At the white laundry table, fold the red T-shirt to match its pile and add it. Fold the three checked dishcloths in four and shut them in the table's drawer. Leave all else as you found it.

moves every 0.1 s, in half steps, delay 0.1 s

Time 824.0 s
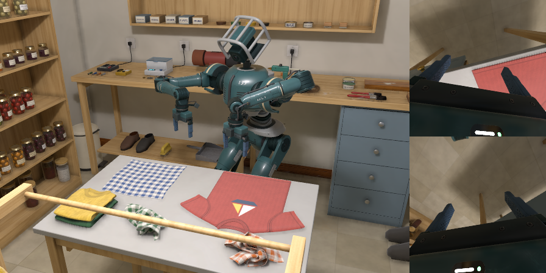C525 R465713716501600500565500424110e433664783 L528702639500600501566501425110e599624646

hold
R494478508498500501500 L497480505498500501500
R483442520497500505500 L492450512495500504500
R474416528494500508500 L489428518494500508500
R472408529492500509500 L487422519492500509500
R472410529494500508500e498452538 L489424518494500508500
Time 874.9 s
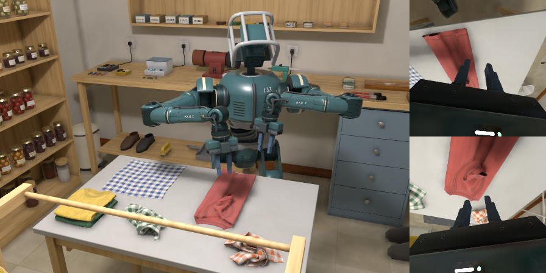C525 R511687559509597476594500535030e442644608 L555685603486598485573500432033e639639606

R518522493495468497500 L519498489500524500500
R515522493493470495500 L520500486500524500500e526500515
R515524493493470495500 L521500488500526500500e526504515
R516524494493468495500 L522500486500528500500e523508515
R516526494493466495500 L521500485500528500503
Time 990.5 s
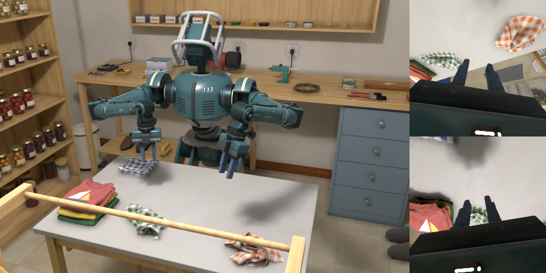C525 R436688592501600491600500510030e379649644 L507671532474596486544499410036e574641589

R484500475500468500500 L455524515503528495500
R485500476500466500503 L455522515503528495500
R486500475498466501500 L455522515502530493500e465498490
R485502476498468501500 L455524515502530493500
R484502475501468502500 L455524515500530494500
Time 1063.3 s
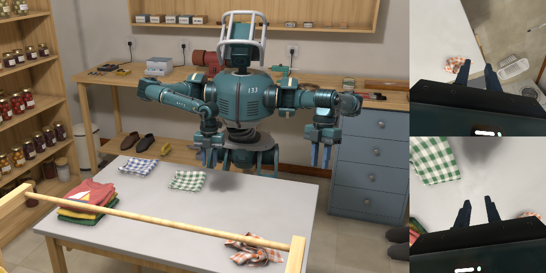C525 R497687578498600493597500475030e438623625 L586659521494597476559484421031e632631591

B507508504
B508508504
B508508504
B507508504
B507507504
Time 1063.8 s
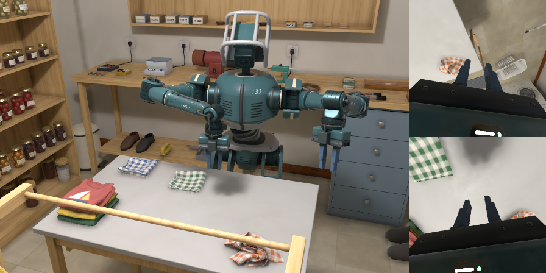C525 R503687572498600493597500477030e442623619 L592659516494597476560484422031e636631588

B507507504
B507507503
B506507503
B505506503
B505505503
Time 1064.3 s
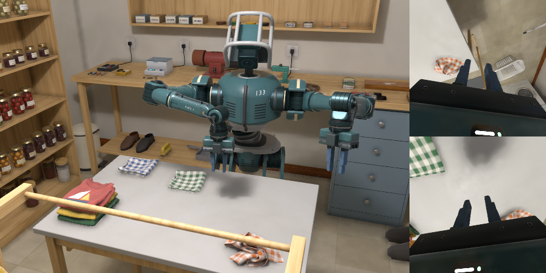C525 R507687568498600493598500478030e446623613 L597659513495597476561484423031e640631585

B505505503
B504504502
B503504502
B502503501
B502502501
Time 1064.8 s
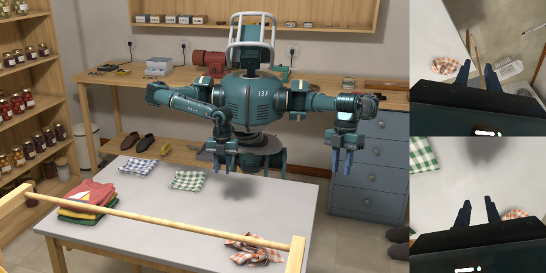C525 R509687565498600493598500479030e448623610 L599659511495597476562484423031e642631583

hold
hold
B500501500
B501501500
B502501501
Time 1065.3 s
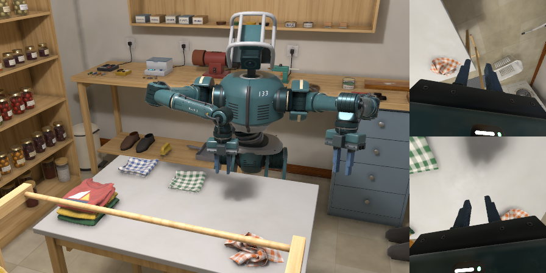C525 R509687565498600493598500479030e448623609 L600659511495597476562484423031e643631583

B502502501
B502503501
B502503501
B503503502
B503503502
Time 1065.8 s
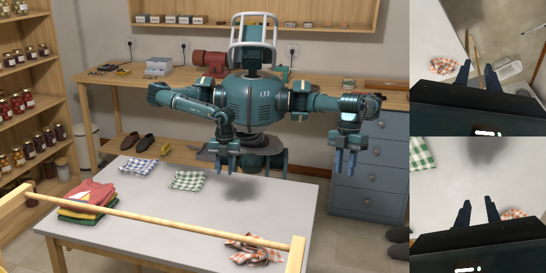C525 R511687563499600493598500479030e449623608 L602659510495597476562484423031e644631582

B503503502
B503503502
B504504502
B504504502
B504504501
